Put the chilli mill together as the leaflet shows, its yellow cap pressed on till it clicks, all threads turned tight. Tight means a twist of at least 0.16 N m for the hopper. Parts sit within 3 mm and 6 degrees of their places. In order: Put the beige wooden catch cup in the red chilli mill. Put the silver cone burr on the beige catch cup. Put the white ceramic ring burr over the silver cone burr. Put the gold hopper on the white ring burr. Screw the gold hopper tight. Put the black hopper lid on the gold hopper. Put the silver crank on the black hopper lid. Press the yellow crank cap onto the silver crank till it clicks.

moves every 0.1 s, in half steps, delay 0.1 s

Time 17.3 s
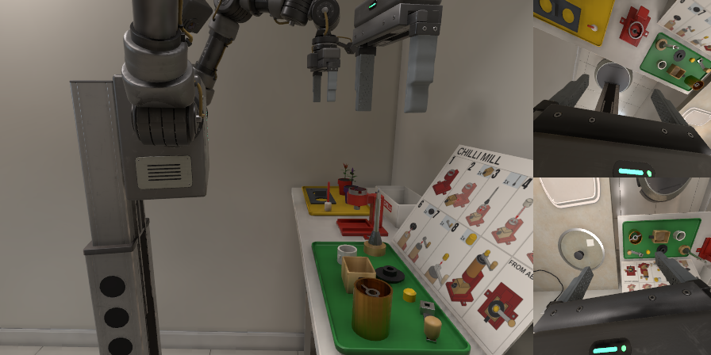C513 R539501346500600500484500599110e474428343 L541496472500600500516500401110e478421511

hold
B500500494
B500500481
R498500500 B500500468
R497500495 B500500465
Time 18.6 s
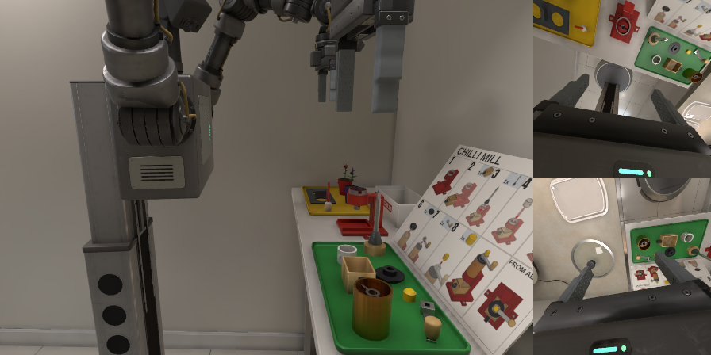C513 R528500337500600500493500600110e464428339 L542496462500600500507500400110e483421506

hold
hold
hold
hold
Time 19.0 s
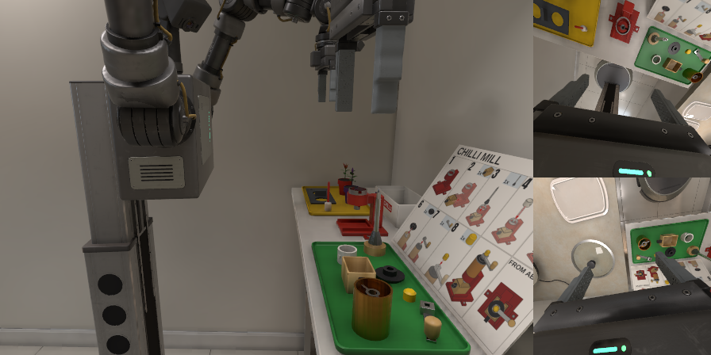C513 R528500337500600500493500600110e464428339 L542496462500600500507500400110e483421506

hold
R498500500
R496502499502500499500
R493504496506500499500
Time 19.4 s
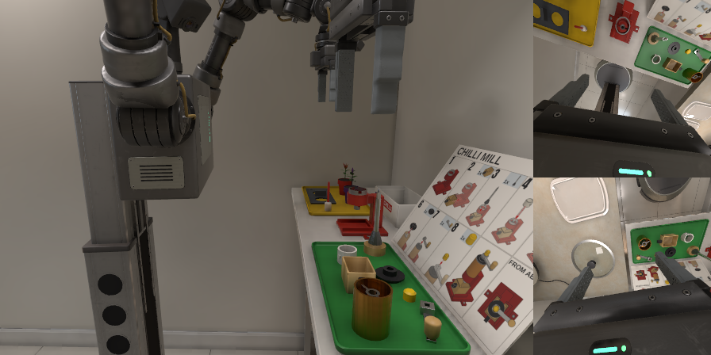C513 R528501337500600500493500600110e464428339 L542496462500600500507500400110e483421506

R487508493511502498500
R482510489513502497500
R480514491516500496500
R477518492518500494500
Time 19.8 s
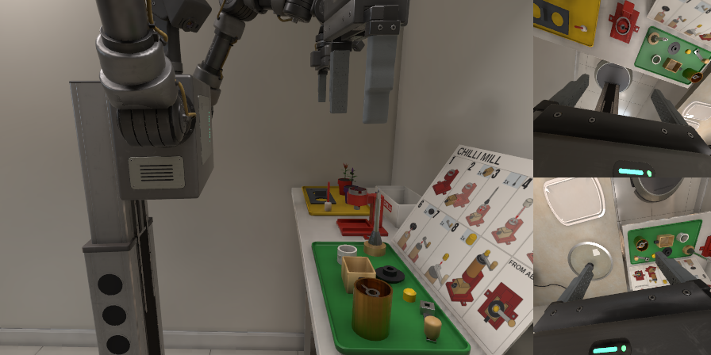C513 R526502336502600507494493600110e461431335 L542496462500600500507500400110e483421506

R477522494522500493500
R476526496527498492500
R477532501531496493500
R478538507532494494500
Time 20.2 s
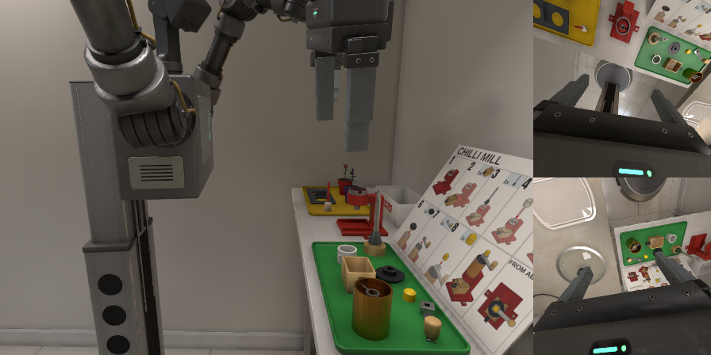C513 R521507335506597522492478597110e453439326 L542496462500600500507500400110e483421506

R482540516533492492500
R487542528535488490500e476598437
R492542539540484489500e487610437
R496542549542480488500e498618442
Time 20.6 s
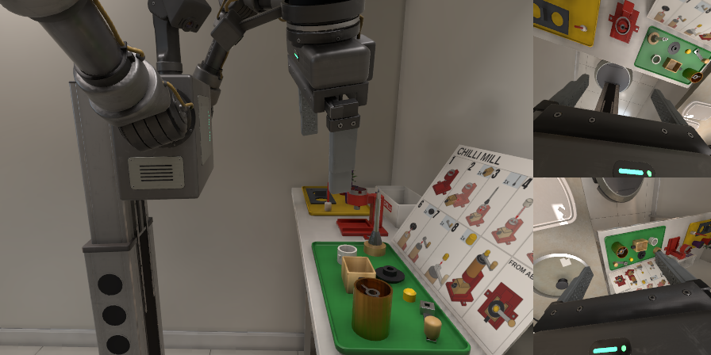C513 R518514338510589544484458589110e447454314 L542496462500600500507500400110e483421506

R503542556541474485500e510618451
R509540564536464478500e523622458
R515536563529452466500e532612469
R519534556520442451500e536594480
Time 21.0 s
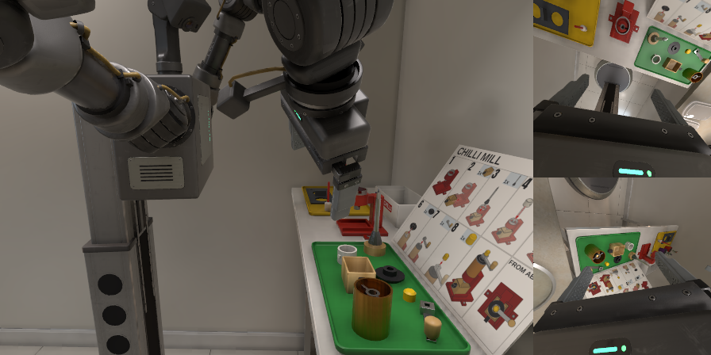C513 R519522349509574567462440571110e448477304 L542496462500600500507500400110e483421506

R523534549513438439500e533574490
R524532543508436434500e536560495
R527530542505436429500e538554497
R526526544504434427500e543546500
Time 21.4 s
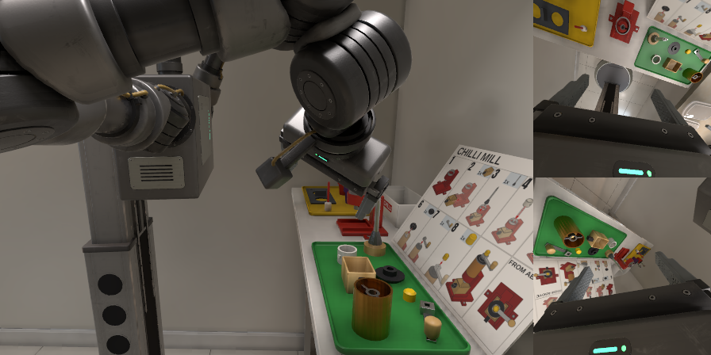C513 R523529358506565576418459541110e455493301 L542496462500600500507500400110e483421506

R529522548502434426500e547540503
R530520553502432426500e552534507
R529518557500430424500e557528510
R531512559501430422500e557518512
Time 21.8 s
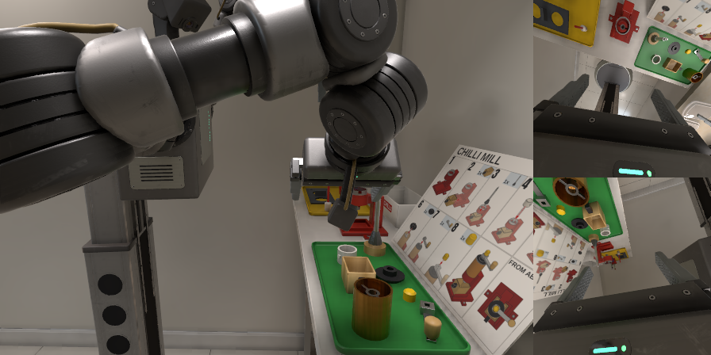C513 R529533367502562579400505499110e464501302 L542496462500600500507500400110e483421506

R529508559499430421500e559510512
R527504558499428421500e561504519
R525502558496428423500e563496522
R525498558496428423500e561486521
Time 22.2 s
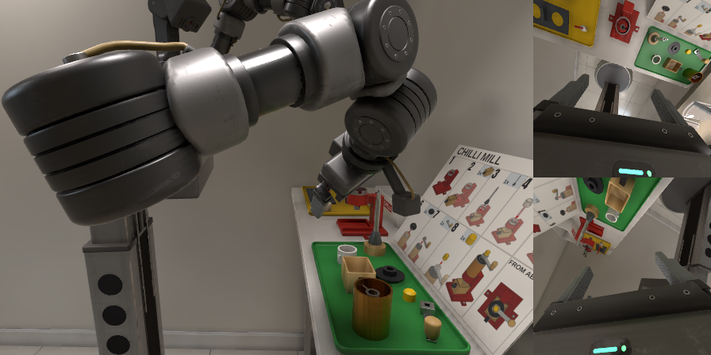C513 R535535378497563578427551456110e475504304 L542496462500600500507500400110e483421506

R524498553494430424500e556478522
R521496548493430426500e552472521
R518494544492432430500e549468526
R519492542491432434500e549462526
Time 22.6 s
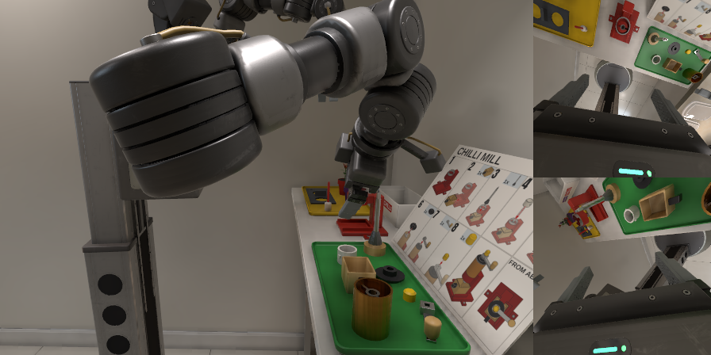C513 R539534388493568573485571432110e487500308 L542496462500600500507500400110e483421506

R518490535491434438500e543456525
R517490531490436440500e535450525
R514490526489438444500e531454524
R514490520488440448500e527450525
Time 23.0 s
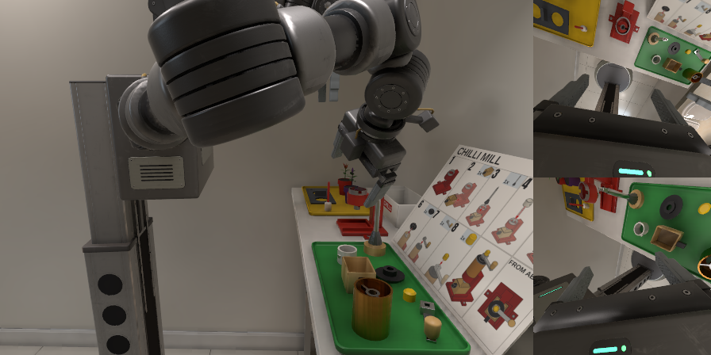C513 R543533395493576565544561434110e495492313 L542496462500600500507500400110e483421506

R513490515487442452500e523450524
R512490511487446453500e515450522
R512490509488450458500e513456522
R511488505488454464500e508456518
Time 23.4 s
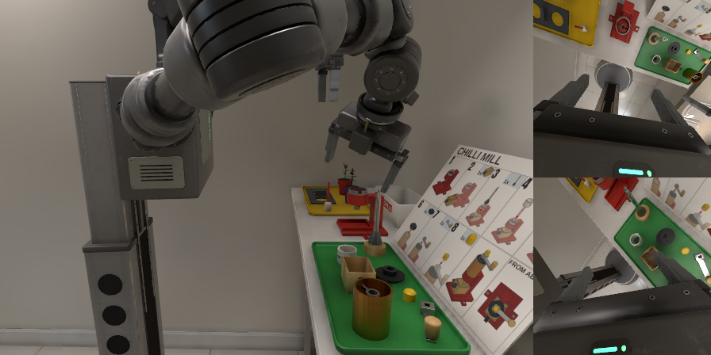C513 R545531397495582557578539451110e500483318 L542496462500600500507500400110e483421506

R510488502487458468500e508460518
R508490500486462472500e504462516
R509492498488468474500e502466515
R507492498491472479500e499470512
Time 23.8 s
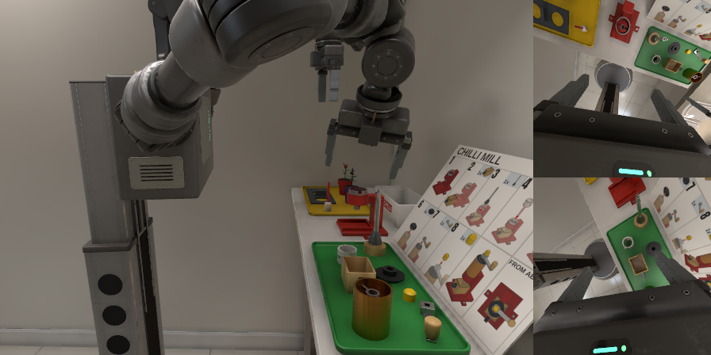C513 R547529398499587549595516473110e501475321 L542496462500600500507500400110e483421506

R507492498492476484500e498474510
R505494497493482488500e500478510
R504494499494486490500
R502496499496490493500
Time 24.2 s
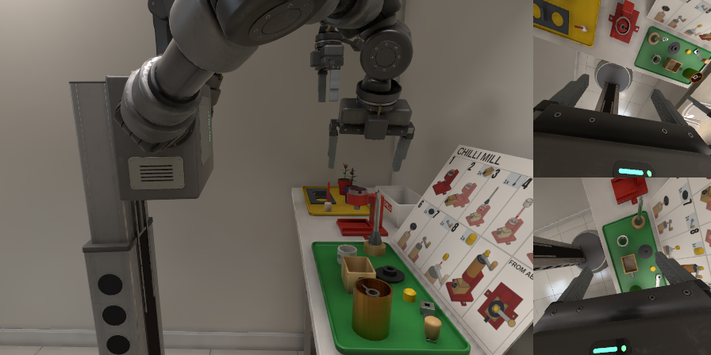C513 R548528397502590543599503490110e501470323 L542496462500600500507500400110e482421506

hold
hold
hold
R499512498498500500466 L490500514500496500500
R499530494496500501500 L482500531500492500500
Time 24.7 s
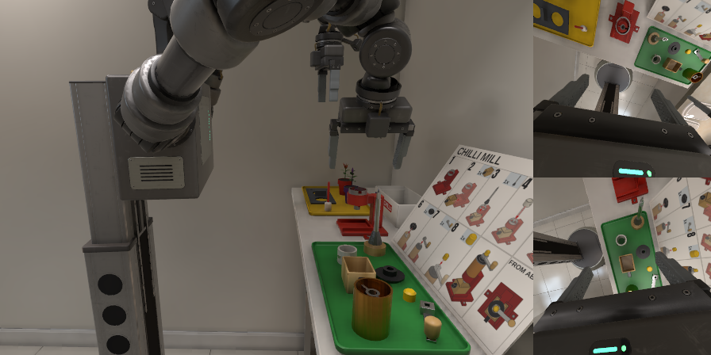C513 R548527397503591542600500493110e501468324 L542496462500600500507500400110e483421506

R499558485489500502500 L468498556500486500500
R498580481485500501500 L456498571500482500500e470476571
R498600475479498501500 L449498582500480500500e477480593
R498608473477498501500 L446500588500478500500e486490606
